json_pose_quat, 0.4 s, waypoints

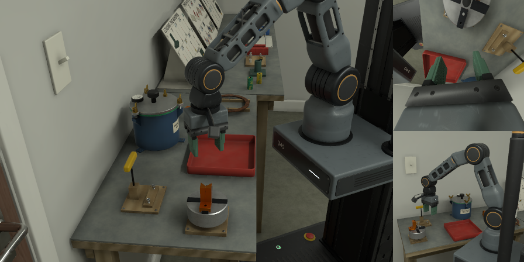R 473 63 169, 0 0 -100, 100 -2 0, 56. Base. Camera 783 845 679, -30 -82 -48, -93 36 -4
{"arm": {"position": [0.473, 0.063, 0.169], "rotation": [0.001, -0.715, -0.699, 0.001], "gripper": 0.056}, "base": [0.000, 0.000, 0.000]}

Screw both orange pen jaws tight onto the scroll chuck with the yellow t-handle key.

{"arm": {"position": [0.431, -0.033, 0.152], "rotation": [-0.002, -0.533, -0.846, 0.001]}}
